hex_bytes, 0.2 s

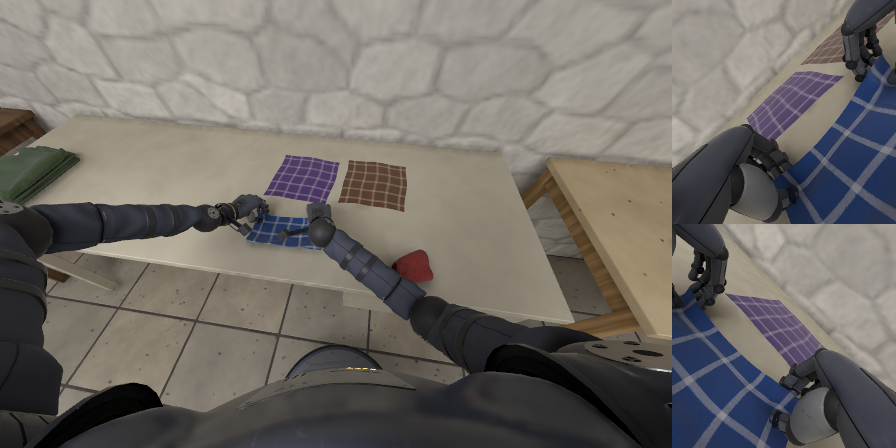R -74 633 450, -4 97 25, -17 -26 95, 13, tips 15 33 124, 21 61 126, 4 61 125, -13 61 121, -28 62 109. L -261 634 478, 12 97 23, -43 26 -87, 13, tips 15 -33 124, 21 -61 125, 4 -61 125, -12 -61 121, -28 -63 109. Base. Head -5 55. Camera 1452, 0 82 57, 100 0 0

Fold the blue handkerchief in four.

7F88217FB79480F804BEC7FF7CE8037FF8157F98018157FD80781A7F97FF8228008057EB7FB8777FB800BB67FF83A8058007E57FE7FE7E17F87FC7EA7FF7FE7DE7FD800800800800800
